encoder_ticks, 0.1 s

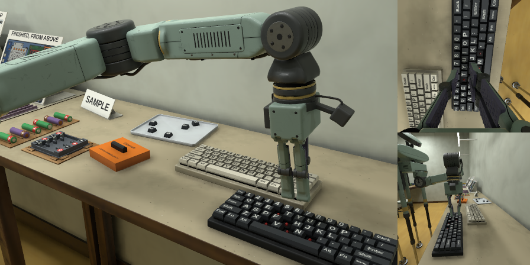R joints -10 98 82 89 84 91 -7, 693 -343 92, 5 -12 -99, -95 -30 -1, 21. Torso joints 605. Base. Camera 189 -694 436, 59 71 -39, 77 -64 -1
1932,3163,2978,3057,2999,3087,1972,21,605,0,0,2048

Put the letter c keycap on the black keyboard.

1772,3152,2956,3237,3108,3009,1936,21,605,0,0,2048
